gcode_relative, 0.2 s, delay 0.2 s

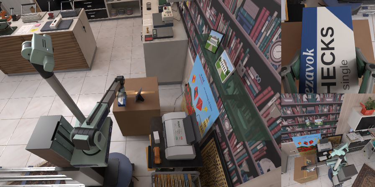R 153 624 739, -1 -63 -78, -100 0 1, 79. Base. Camera 490 -423 2116, -7 63 -77, 100 0 -10

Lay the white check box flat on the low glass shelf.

G91 G1 X23.3 Y-16.0 Z39.1 A0.4 B-0.9 C0.5 S76.3
